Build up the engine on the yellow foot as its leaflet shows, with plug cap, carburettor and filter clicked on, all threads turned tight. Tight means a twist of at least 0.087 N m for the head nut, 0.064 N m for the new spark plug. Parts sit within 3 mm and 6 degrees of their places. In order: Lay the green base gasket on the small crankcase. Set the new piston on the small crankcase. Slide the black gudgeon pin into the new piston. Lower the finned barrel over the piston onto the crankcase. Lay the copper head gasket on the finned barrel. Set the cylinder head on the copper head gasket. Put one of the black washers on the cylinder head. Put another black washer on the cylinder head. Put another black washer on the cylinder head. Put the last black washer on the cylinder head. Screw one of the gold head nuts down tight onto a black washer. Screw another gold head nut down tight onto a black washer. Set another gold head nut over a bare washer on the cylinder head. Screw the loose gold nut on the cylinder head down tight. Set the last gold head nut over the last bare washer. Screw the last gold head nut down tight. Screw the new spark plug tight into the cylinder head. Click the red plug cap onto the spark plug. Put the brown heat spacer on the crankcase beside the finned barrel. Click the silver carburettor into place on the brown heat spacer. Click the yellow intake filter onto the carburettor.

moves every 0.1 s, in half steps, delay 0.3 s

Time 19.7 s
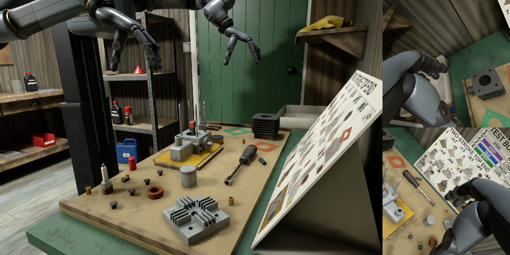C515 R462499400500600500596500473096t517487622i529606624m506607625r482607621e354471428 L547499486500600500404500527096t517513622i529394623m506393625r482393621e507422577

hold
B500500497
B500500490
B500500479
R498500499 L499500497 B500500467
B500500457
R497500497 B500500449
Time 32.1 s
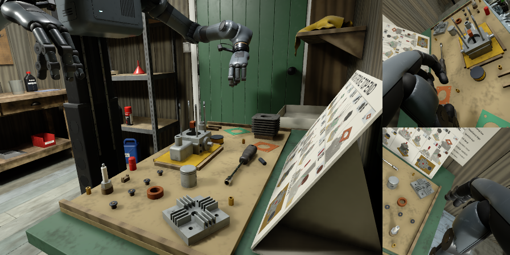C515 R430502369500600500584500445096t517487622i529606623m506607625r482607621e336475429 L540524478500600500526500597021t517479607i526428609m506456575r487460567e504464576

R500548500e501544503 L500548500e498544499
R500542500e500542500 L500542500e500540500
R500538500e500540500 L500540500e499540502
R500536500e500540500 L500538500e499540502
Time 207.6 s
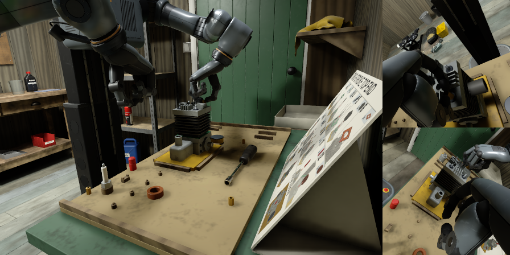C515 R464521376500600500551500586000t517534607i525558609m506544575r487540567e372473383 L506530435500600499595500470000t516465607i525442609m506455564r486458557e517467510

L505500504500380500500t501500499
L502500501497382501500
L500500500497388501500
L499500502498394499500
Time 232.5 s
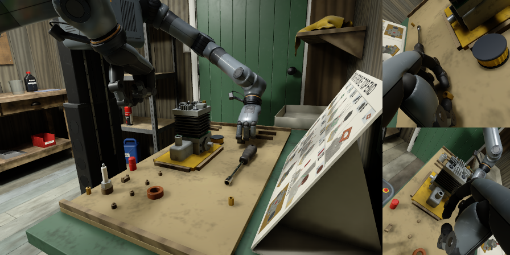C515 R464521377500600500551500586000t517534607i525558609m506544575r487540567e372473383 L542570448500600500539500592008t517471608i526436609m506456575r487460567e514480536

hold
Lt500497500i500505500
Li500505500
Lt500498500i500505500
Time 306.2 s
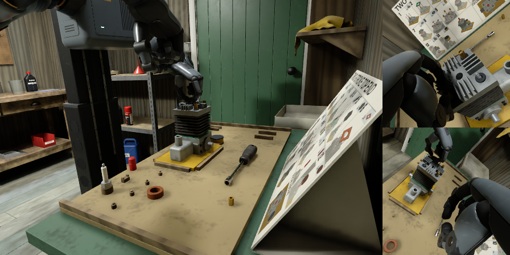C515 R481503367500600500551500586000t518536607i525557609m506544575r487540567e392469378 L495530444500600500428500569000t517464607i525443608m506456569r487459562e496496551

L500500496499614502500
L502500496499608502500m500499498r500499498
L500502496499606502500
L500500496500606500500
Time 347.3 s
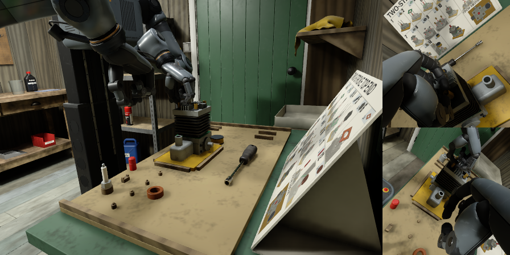C515 R464520377500600499551501586000t517535607i525557609m506544575r487540567e372470382 L488530432499600499404500529000t516464608i525442608m506456574r487460566e479505524

L504498495498620499500m500500497r500500497
L502498495497622501500m500500497r500500497
L501498494499620502500m500500497r500500497e591426557
L498498495499620502500
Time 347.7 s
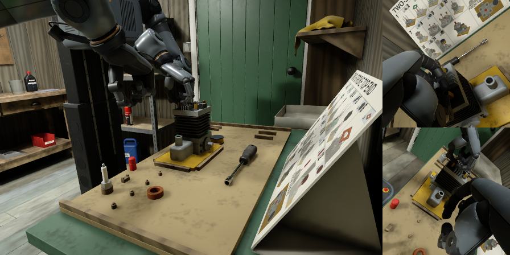C515 R464520377500600499551500586000t517535607i525557609m506544575r487540567e372470382 L488530432500600500422500562000t516464607i525443608m506456570r487460563e493500535

L498498495498620504500t503493497i500506497m500500497r500499497
L497498497497616503500
L497498497497608503500
L497498497499604502500m500499498r500499499e539432439
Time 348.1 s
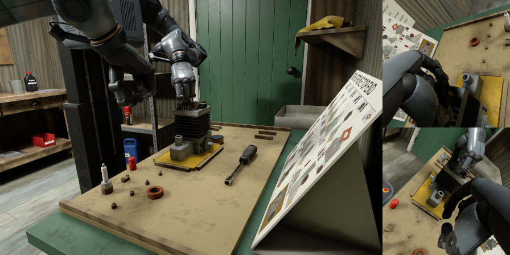C515 R464521377500600500551500586000t517535607i525557609m506544575r487540567e372470382 L488530431501600501500499600000t516464607i525442608m506456567r487460559e512482542

L495498498499604502500
L494498499499606502500
L493498501501612503500
L495498502499618502500t502496498i500504498
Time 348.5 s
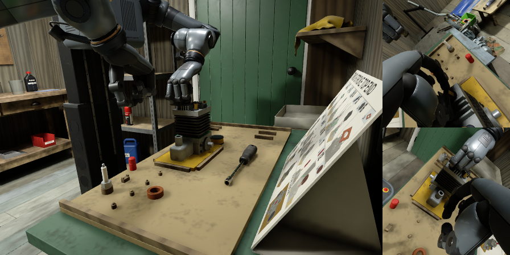C515 R464521377500600499551500586000t517535607i525557609m506544575r487540567e372470382 L488530430501600500565499576000t517463607i525442608m506456565r487459557e520469534

L494498504499620502500t500499500i500501500
L496498505500590500500t500501500i500499500
L499498502501502498500t500501500
L504498500501420498500e526506567
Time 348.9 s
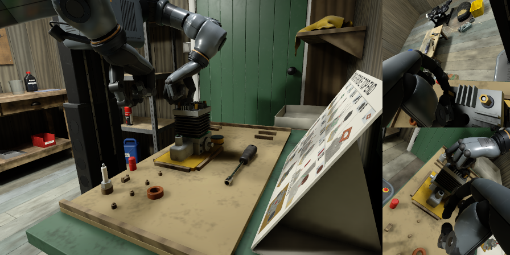C515 R464521376500600499551500586000t517535607i525557609m506544575r487540567e372470382 L487530430500600500600500504000t516464607i525442608m506455564r487458557e518466514

L507498503500384500500
L508498506498380499500
L505500502498384499500
L502500501497388501500e494536599
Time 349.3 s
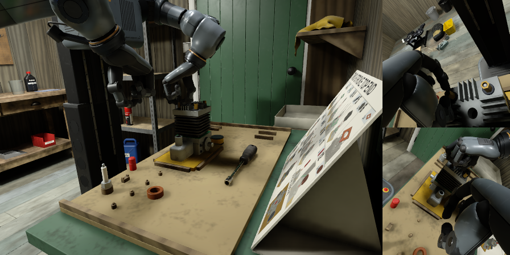C515 R464521376500600500551500586000t517535607i525557609m506544575r487540567e372470382 L486530429500600500600500494000t516465607i525441608m506455564r487458557e517465511

L500498500497390501500e475556588
L501498503497392501500
L500498504496390500500
L500498504496386498500t500501500
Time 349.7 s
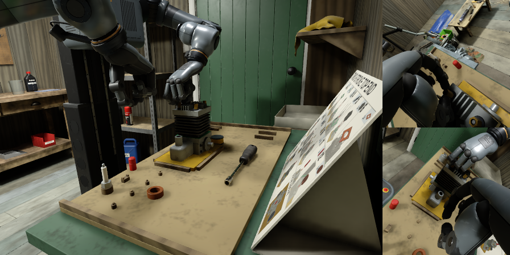C515 R464521377500600500551500586000t517535607i525557609m506544575r487540567e372470382 L488530430500600501563499577001t516465607i525440608m506455564r487458557e519472536

L498496504496380498500
L497496503497378497500t501501501m500501506r500501505
L497498501497378497500t501496501m500501511r500502510
L499498502497378497500t501501501
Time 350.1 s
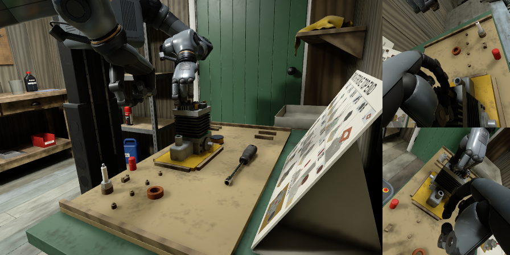C515 R464521377500600500551500586000t517535607i525557609m506544575r487540567e372470382 L488530431499600501498499600000t516464606i525441608m506455564r487458557e510485542

L498498504499378497500t501498499i500502500m500500504r500500504e407546415
L499498502499382497500t502495497i500504498m500500498r500499498
L498498499499448497500t502493496i500505497r500500497
L503498497499542497500i500504498m500500497r500500497e538490533
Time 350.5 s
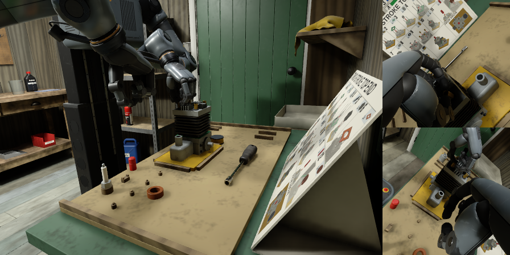C515 R464520377500600499551500586000t517535607i525557609m506544575r487540567e372470382 L488530432499600500414500552000t517465608i525442608m506456574r487460566e485504529

L504498495498602499500t502494497m500500497r500500497
L506498496498618499500m500500497r500500497e591456584
L503498497498586499500t501494498i500505498m500500497r500500497
L501496498497538501500m500500497r500500497
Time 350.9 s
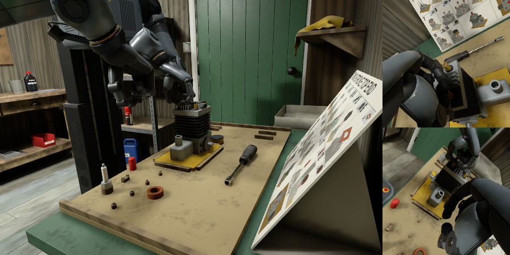C515 R464521376500600500551500586000t517535607i525557609m506544575r487540567e372470382 L488530432500600500405500532000t517464607i525443607m506456571r487460563e482505526

hold
Lt501493498i500506498m500500497r500499498
hold
L501500498500534500500
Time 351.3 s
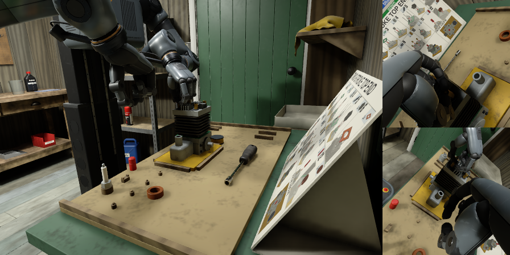C515 R464521377500600499551500586000t517535607i525557609m506544575r487540567e372470382 L488530431501600500440500580000t517464607i525443608m506456567r487459559e495498538

L500500496500582500500t501493497i499507496m500499499r500499499
L500500496499612502500e587420527
L498500495499620502500
L500498496499616502500
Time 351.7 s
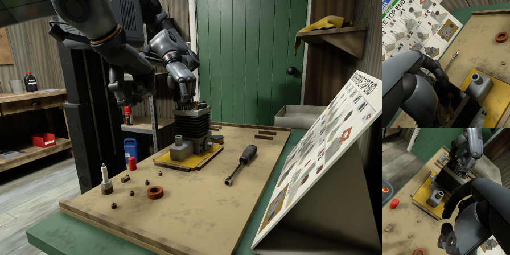C515 R464521377500600499551500586000t517535607i525557609m506544575r487540567e372470382 L488530431501600500456500590000t516464607i525443609m506456564r487458557e501493541

L500498496499608502500
L500498496499604502500e542428438
L497498497499606502500
L497498497500610500500
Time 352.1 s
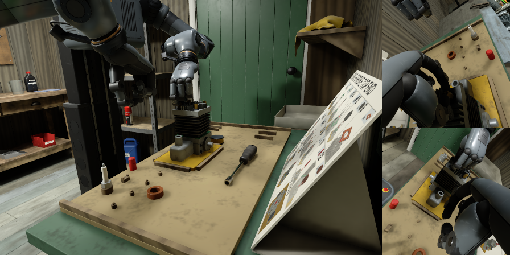C515 R464521377500600499551501586000t517535607i525557609m506544575r487540567e372470382 L488530430500600500529500596000t516463607i525443609m506455564r486458557e515478540

L496498498502614501500
L495498498502618501500t502495498i500505497
L494498499502620501500t500499500i500501500
L496498500500592500500t500501500i500499500
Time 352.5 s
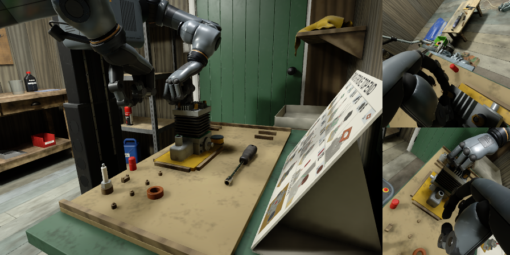C515 R464521377500600499551501586000t517535607i525557609m506544575r487540567e372470382 L487530430501600499589500546000t516463607i525443609m506455564r486458557e521467525

L497498501500504500500t499502500i500498500
L502498501503422499500e525508566
L506498505502386501500t500501500
L508498506500382500500
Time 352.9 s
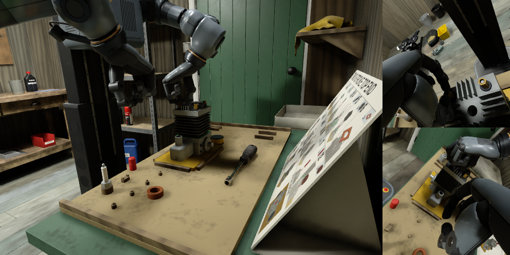C515 R464521376500600500551500586000t517535607i525557609m506544575r487540567e372470382 L486530429500600499595500469000t516464608i525442609m506455564r486458557e516465506

L505500502498386499500t501501500m500501503r500501503
L502500501498392499500
L500500500497398501500
L499500502497400501500
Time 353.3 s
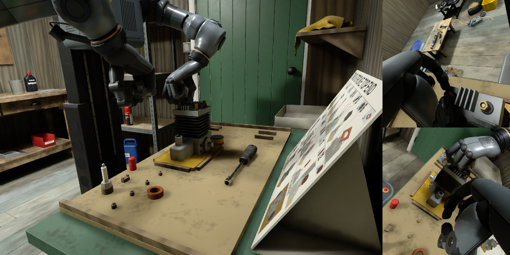C515 R464521377500600499551500586000t517535607i525557609m506544575r487540567e372470382 L487530430500600501593500537001t516466607i525440609m506455564r486458557e520466522

L500500504497396501500m500500504r500501503
L500498504498390499500t500501500m500500505r500501504
L498498504498386499500
L497498503499382497500m500500503r500500503
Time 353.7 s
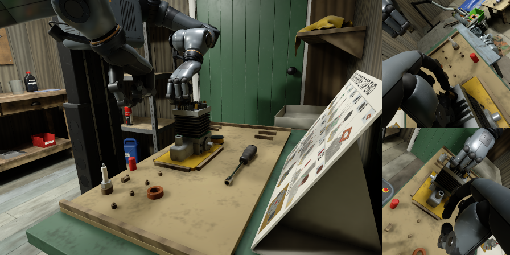C515 R464521376500600500551500586000t517535607i525557609m506544575r487540567e372470382 L488530430500600501541499591001t517466607i525440609m506456567r487459559e519472538

L497500501499378497500t501495500i500505500m500500504r500500504
L499500502499378497500
L498500504499378497500t501500500i500505500
L497502503502378496500t501499499i500501499e405538406
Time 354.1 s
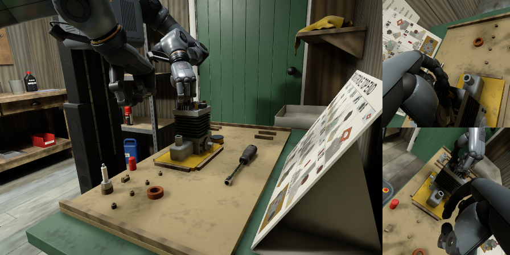C515 R464521377500600499551500586000t517535607i525557609m506544575r487540567e372470382 L488530431499600500461500592002t517467607i525440609m506457572r487460564e504491541

L496502500502422496500t502496497i500503497m500500498r500500498
L499500497502516496500t502492496i500505496m500500497r500500497
L503500497501588498500m500500497r500500497e570476567
L505500502500616500500i499506497m500500497r500500497
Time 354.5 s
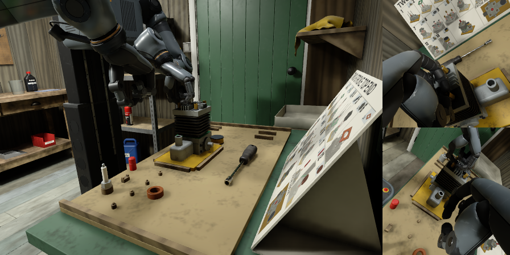C515 R464520377500600499551501586000t517535607i525557609m506544575r487540567e372470382 L488530432499600499404500527000t517466608i525444609m506457575r487460567e484503525

L506500501499620502500m500500497r500500497e591442579
L503500497499620502500t501493498m500500497r500500497
L503500497500618500500m500500497r500500497
L502500496499616502500m500500497r500500497
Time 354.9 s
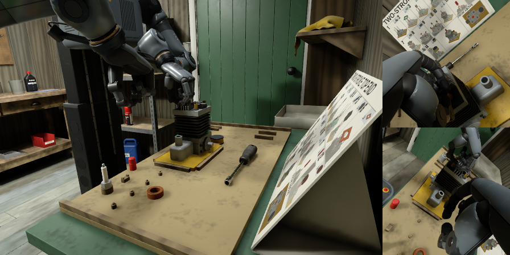C515 R464520377500600499551500586000t517535607i525557609m506544575r487540567e372470382 L488530431500600500431501573000t518465606i525444609m506456571r487460563e498496537

L502500496499612502500
L503500497499606502500m500500497r500499498
L504500495499600502500
L502502495499598502500
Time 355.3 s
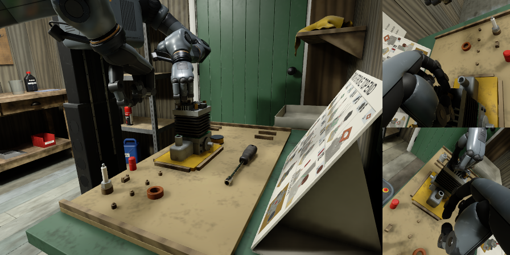C515 R464521377500600499551500586000t517535607i525557609m506544575r487540567e372470382 L487530430501600500511500599000t517464607i525444609m506456567r487459559e515477541

L500500496500600500500m500499499r500499499
L500500496502606501500
L497500497502612501500
L496500498502618501500t500497499i500504498
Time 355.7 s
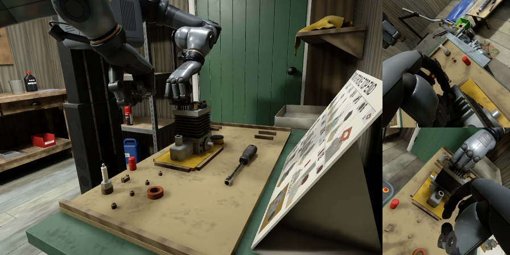C515 R464520377500600499551501586000t517535607i525557609m506544575r487540567e372470382 L487530430501600499576500565000t517464607i525443609m506456564r487458557e522464528

L496500498502620501500t500501500i500501500m500501500
L496500498502568501500i500499500
L499498497502474501500t500502500i500498500
L504500500501406498500t500502500e531506580
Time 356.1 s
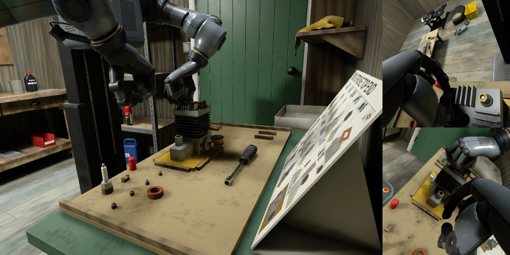C515 R464521377500600499551501586000t517535607i525557609m506544575r487540567e372470382 L487530430500600499599500487000t517464607i525443609m506455564r486458557e517462506

L508500506500384500500
L506498505499384502500i500499500m500500503r500501503
L503500503500394500500i500499500
L502500501500402500500
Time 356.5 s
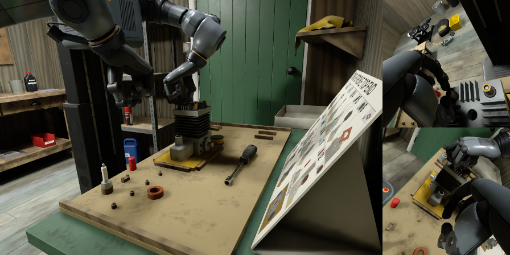C515 R464521376500600500551500586000t517535607i525557609m506544575r487540567e372470382 L487530429500600500600500501001t517466607i525442609m506456564r486458557e519463512

L500500500497404501500t500499500i500500499
L499500502497404501500m500500501
L498500504498400499500t500500501m500500504r500501503
L500500504498392499500t500501500m500500506r500501505
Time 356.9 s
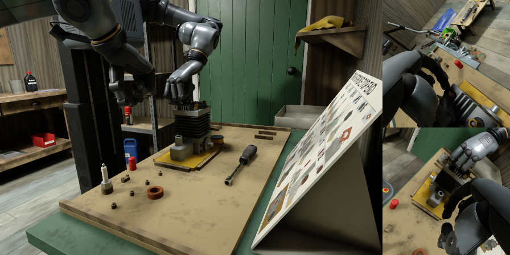C515 R464521377500600500551500586000t517535607i525557609m506544575r487540567e372470382 L488530430500600501569499572003t517467607i525440609m506456567r487459559e522464531

L498498504498386499500m500500505r500501505
L499498502499382497500m500500503
L497500501499378497500t500495500i500504500m500500503r500500503
L499502502499378497500
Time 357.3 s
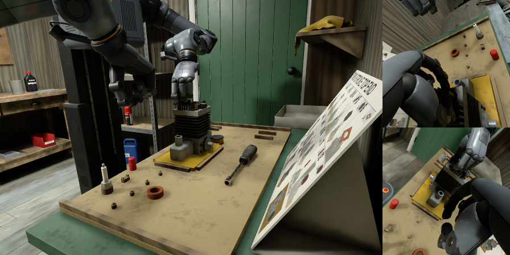C515 R464521377500600500551500586000t517535607i525557609m506544575r487540567e372470382 L488530431499600500502500600002t517467608i525440608m506457571r487460562e515478541

L498500504502380496500i500504500e410560417
L497500503502378496500t500501500i500499500
L496500500502422496500t501498499i500502499m500500499r500500499
L499500497501516498500t502497498i500503498m500500497r500500497e516492509
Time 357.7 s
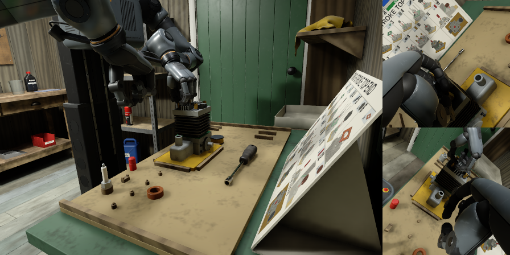C515 R464521377500600499551500586000t517535607i525557609m506544575r487540567e372470382 L488530431499600499418500557000t517465608i525443609m506457575r487460567e493500530

L505500498501588498500t501496498i500504498
L507500503500616500500t501496498i500504498m500500497r500500497e591450584
L505500502500620500500t501494498m500500497r500500497e589438578
L503502497500620500500i499505498m500500497r500500497
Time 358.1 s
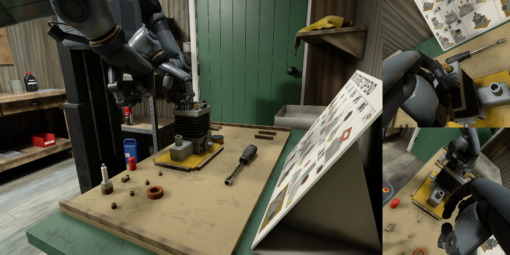C515 R464521376500600500551500586000t517535607i525557609m506544575r487540567e372470382 L487530431500600499404500527000t517465607i525443608m506457574r487460566e487502524

L502502496499618502500t500494498m500500497r500500497
L502502496499618502500i500506497m500500497r500500497e578400516
L502502496499612502500
L502502496499602502500t502493497i500507496m500500497r500499498
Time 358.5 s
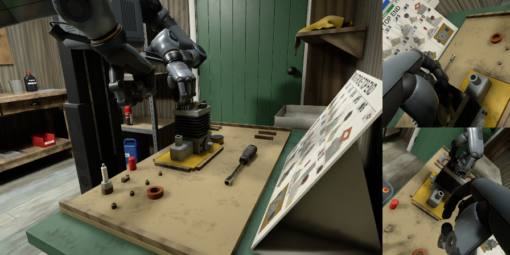C515 R464520377500600499551500586000t517535607i525557609m506544575r487540567e372470382 L488530431501600500469500595000t517464607i525444608m506456570r487460561e510485541

L502502496501594503500
L502502496502592501500e521444435
L500502496500594500500m500499498r500499499
L499500497499584502500
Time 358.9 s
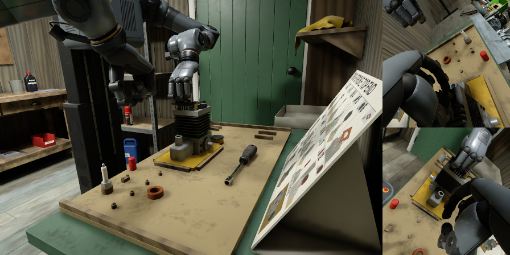C515 R464521377500600499551501586000t517535607i525557609m506544575r487540567e372470382 L487530430500600499546500589000t517464607i525443608m506456566r487459558e523464535

L499500497499550502500
L499500497501518503500
hold
hold
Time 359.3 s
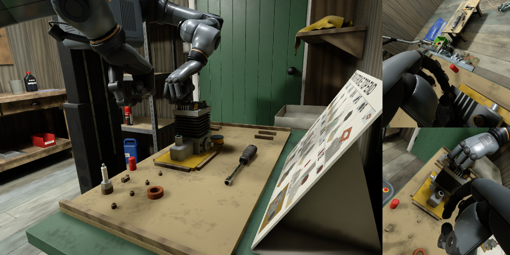C515 R464521377500600499551500586000t517535607i525557609m506544575r487540567e372470382 L487530430500600499587500549000t517464607i525443609m506456564r487458557e523461525

L499502497501548498500
L497504497499598497500t501496499i500505498r500499499
L495504498501620498500t500499500i500502499r500499500
L496502498500606500500t500501500i500499500r500501500e464488402
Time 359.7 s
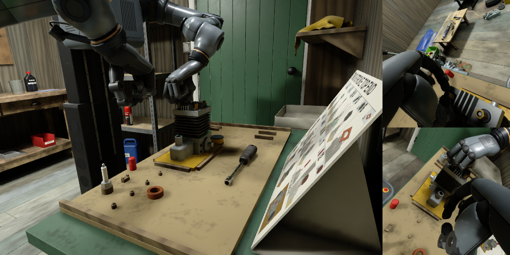C515 R464521377500600499551500586000t517535607i525557609m506544575r487540567e372470382 L487530430499600500590501543000t517464607i525444609m506455564r487458557e522461523

L498502499502522501500t500502500r500501501
L501502498503434499500t500502500i500498500
L507500503500390500500e535504595
L508498506498382499500
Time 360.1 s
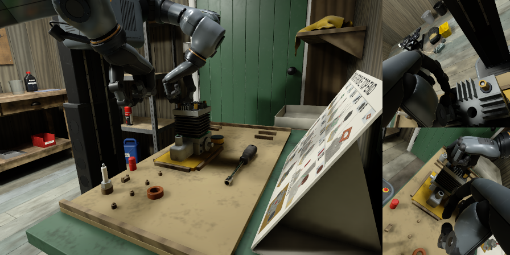C515 R464521376500600500551500586000t517535607i525557609m506544575r487540567e372470382 L486530429500600499595500467000t517465607i525443609m506455564r487458557e517460504

L504498506499390502500i500499500m500501504r500501503
L501500503499400502500
L500502500500406500500
L500500500497410501500
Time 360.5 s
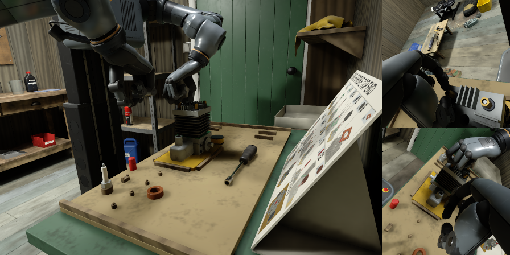C515 R464520377500600499551500586000t517535607i525557609m506544575r487540567e372470382 L488530430501600500594499533002t517466607i525441609m506455564r487458558e522460519

L498500504497412501500m500500503r500500503
L498500505497404501500t500501501m500500505r500500504e458590549
L498500505498394499500m500500505r500500504
L498500504498384499500m500500504r500500503
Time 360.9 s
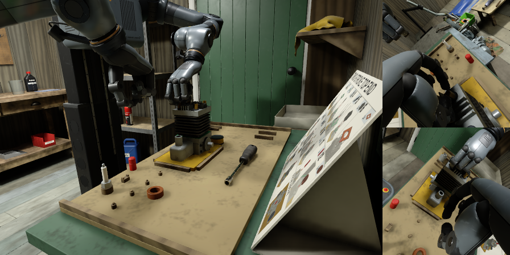C515 R464521376500600500551500586000t517535607i525557609m506544575r487540567e372470382 L488530430501600501550499586002t517466607i525440609m506456567r487459560e523462534

L499498502499380497500m500500503r500500503
L497500501499380497500t500495500i500504500e424584450
L497500501499380497500
L497502503499378497500t500501500i499505500
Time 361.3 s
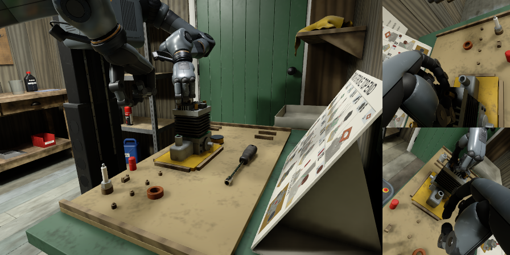C515 R464521377500600499551500586000t517535607i525557609m506544575r487540567e372470382 L488530431499600500466499594002t517467608i525440609m506457574r487459565e508487539

L497500503501378498500t501501499i500505500e406548407
L496500500502440496500t502498498i500501499r500500499
L499502497502536496500t501494498i500502498m500500497r500500497
L503502499501598498500i500503497e578460571
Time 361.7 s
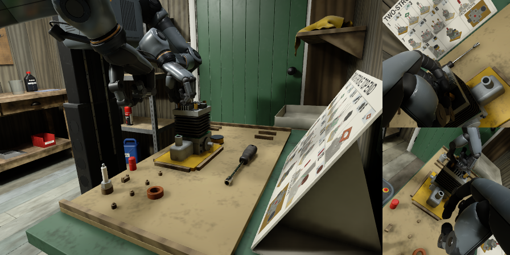C515 R464520377500600499551501586000t517535607i525557609m506544575r487540567e372470382 L488530432499600498406499533000t516467608i525444609m506457575r487459567e490500523

L505500502500616500500m500500497r500500497
L505500502500620500500t501494498i500504498m500500497r500500497
L505502498500620500500i500505497m500500497r500500497e580418561
L503502497501620503500t501494498i500506497m500500497r500500497
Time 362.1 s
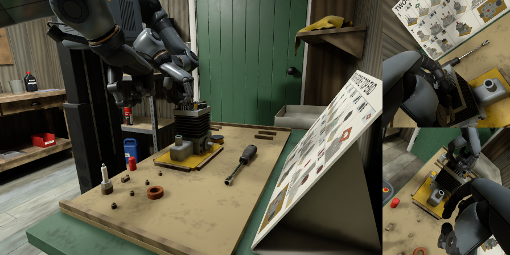C515 R464521376500600500551500586000t517535607i525557609m506544575r487540567e372470382 L487530430500600500413501550000t517466607i525445608m506456573r487459565e497497528

L503502497501616503500t501493498i500506497m500500497r500500497
L502502496499608502500
L503502497499598502500t501492497i499507496m500500497r500499498
L504502495501592503500
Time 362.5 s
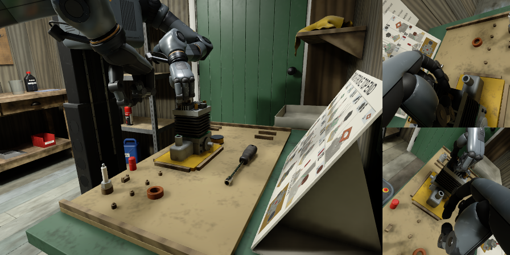C515 R464521377500600499551500586000t517535607i525557609m506544575r487540567e372470382 L487530430501600500484500599000t517465607i525444608m506456569r487459561e514480540

L504502495501588503500
L502502495499588502500t501493497m500499498r500499498
L500502496499592502500
L500502496500604500500
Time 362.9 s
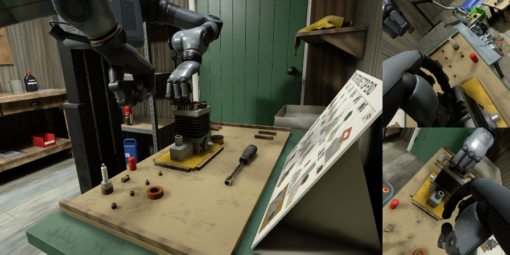C515 R464520377500600499551501586000t517535607i525557609m506544575r487540567e372470382 L487530430501600500555499583000t517465607i525444609m506456566r487458558e524459533

L497502497502614501500t501495498i500505497
L497500497502620501500t500499499i500502499
L497500497502600501500t500501500i500499500m500500501r500500501
L497500497500522500500t500502500i500499500e491496476
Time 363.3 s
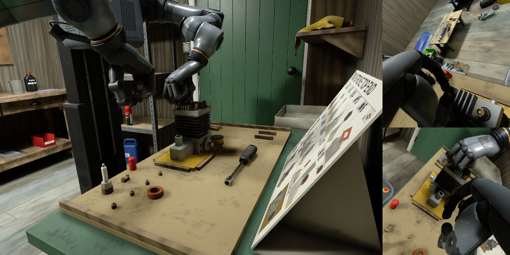C515 R464520377500600499551501586000t517535607i525557609m506544575r487540567e372470382 L487530430501600499596500528000t517464607i525444609m506455564r486457556e523457518

L501500498501446498500t500503501i500498500
L505498502502410501500t500502500i500499500
L506498505499402502500t500500501i500498500m500501501r500501501e532496585
L503500503500402500500m500501505r500502504
